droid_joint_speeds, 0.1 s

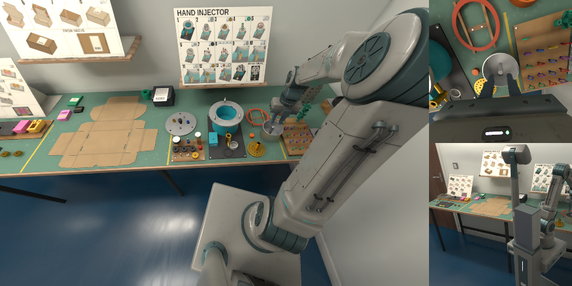R joints 6 18 7 113 -3 49 -5, 502 -1 113, 0 0 -100, 14 -99 0, 28. Torso joints 464. Base. Camera -10 168 635, 51 14 -85, 26 -97 0

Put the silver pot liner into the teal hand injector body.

[-0.01, 0.14, -0.01, 0.05, -0.03, -0.19, 0.01, 0.74, 0.000, 0.000, 0.000, 0.00]
